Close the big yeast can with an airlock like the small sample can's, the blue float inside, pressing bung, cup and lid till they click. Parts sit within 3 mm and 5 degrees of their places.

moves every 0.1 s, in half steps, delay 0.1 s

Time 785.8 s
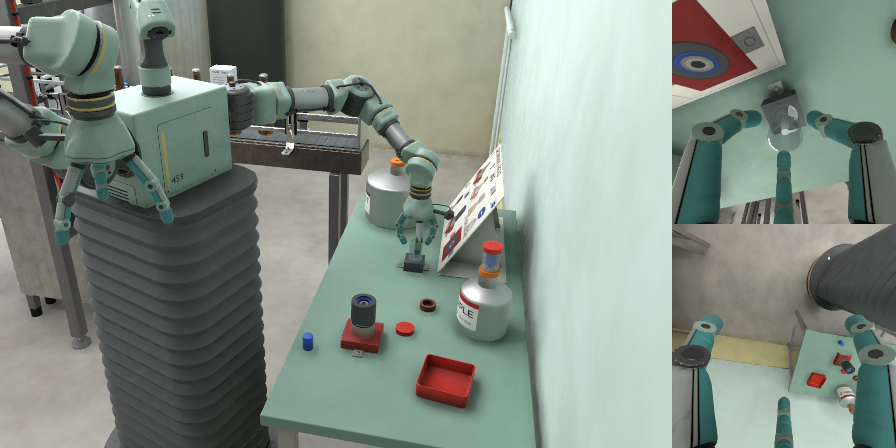C528 R415601448500600500554500584142t500418647i571541647m429541647e347547466 L557711624500600500494500400059t500537647i532481647m468481647e511616665

Lt500495500i495503500m505503500
L498502498t500495500i495503500m505503500
Lt500495500i495503500m505503500
Lt500495500i495503500m505503500
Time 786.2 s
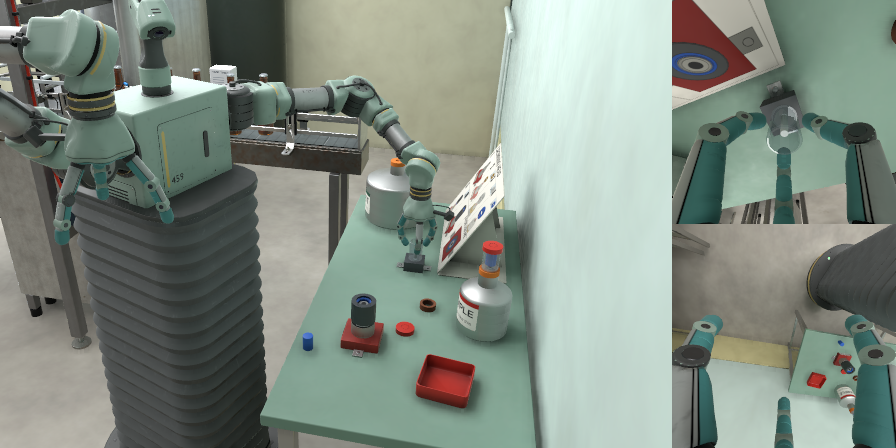C528 R415601448500600500554500584142t500418647i571541647m429541647e347547466 L557712624500600500494500400046t500531647i527485647m473484647e512616664

Lt500495500i495503500m505503500
Lt500495500i495503500m505503500
Lt500495500i499500500m501500500
Lt500486494i481511490m519511490
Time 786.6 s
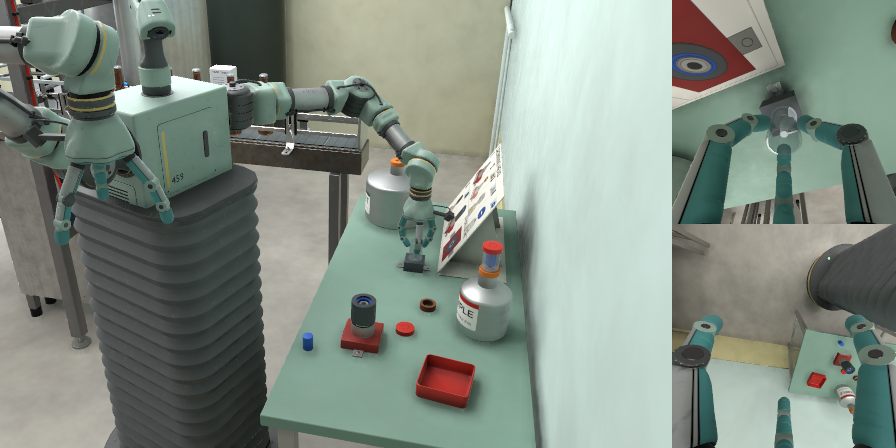C528 R415601448500600500554500584142t500418647i571541647m429541647e347547466 L557712624500600500494500400036t500525647i522487648m477487648e512616664

Lt500472484i464521474m536521474
Lt500463474i455526457m545526457
L498488502i455525458m544526459
L496470500t500465477i455525459m544526460
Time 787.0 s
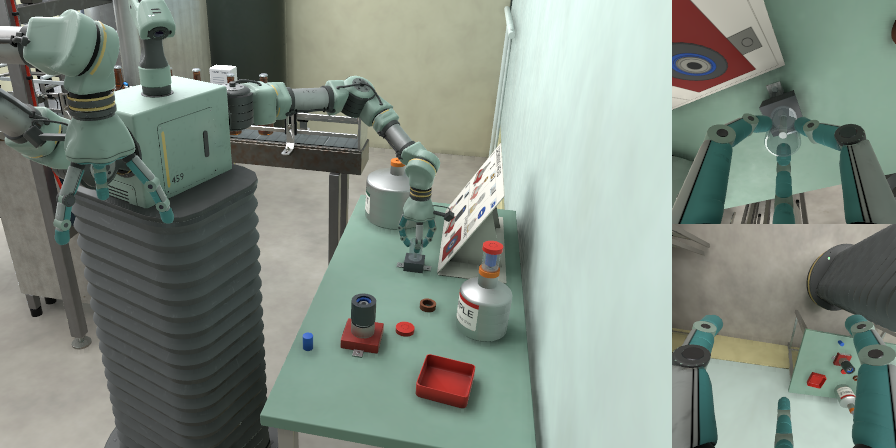C528 R415601448500600500554500584142t500418647i571541647m429541647e346547466 L557712624500600500494500400031t500522645i521488646m479487646e512616664

L496442504t500466478
L497414506t500467478
L495400527
L494396555
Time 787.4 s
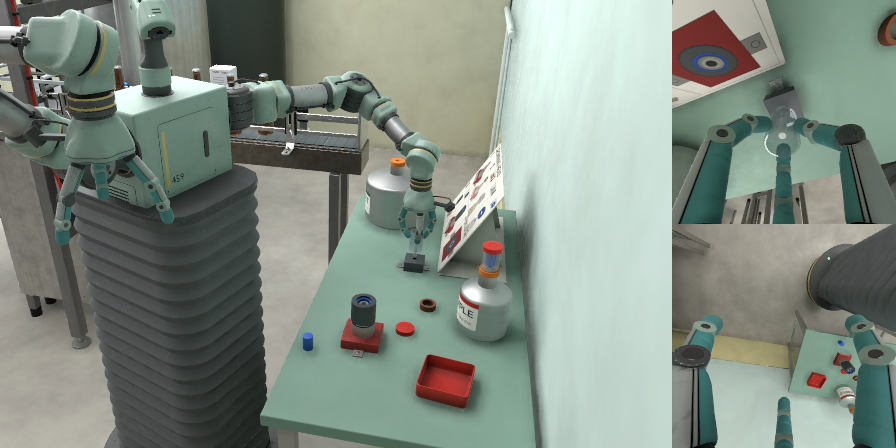C528 R415601448500600500554500584142t500418647i571541647m429541647e346547466 L557701625501600500494500400031t500521645i521488646m479487646e509612668

L489404586
L490414610
L487424622
L485430626
